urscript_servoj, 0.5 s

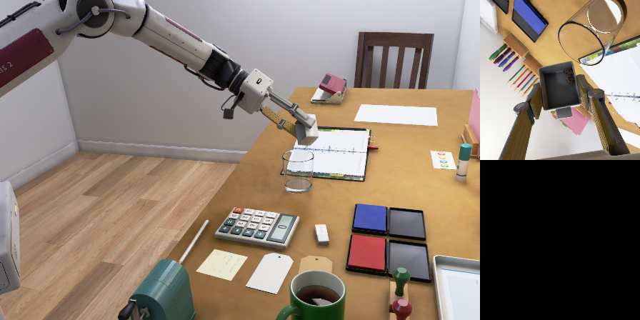R joints -17 59 64 110 -49 48, 816 31 162, 59 -56 -58, 1 72 -69, 52. Camera 257 -791 519, 39 83 -41, 89 -45 -6
servoj([-0.2882, 1.0322, 1.1207, 1.9243, -0.8550, 0.8405])
rq_move(163)

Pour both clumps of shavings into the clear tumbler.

servoj([-0.2971, 1.0296, 1.2376, 1.7036, -0.8716, 1.5152])
rq_move(170)
